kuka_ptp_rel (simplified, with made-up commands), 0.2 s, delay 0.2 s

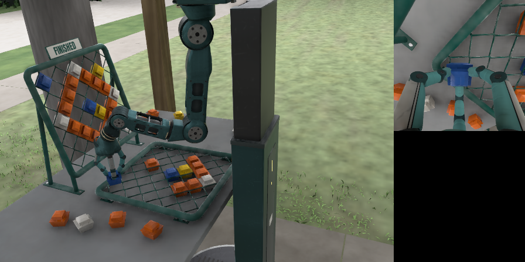R joints -29 -1 114 -11 -75 -164, 397 151 88, 0 -1 -100, -98 -22 0, 35, tips 0 -26 152, 24 14 151, -21 12 151. Torso joints 736. Base. Camera -402 1082 803, 38 -82 -43, -92 -39 -7

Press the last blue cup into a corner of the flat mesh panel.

PTP_REL {A1 -0.19, A2 -0.55, A3 -3.61, A4 -0.38, A5 4.03, A6 1.03}
GRIP(21.1)
SET_index({index_x 0.0, index_y -1.0, index_z 0.0})
SET_middle({middle_x -1.0, middle_y 0.0, middle_z 0.0})
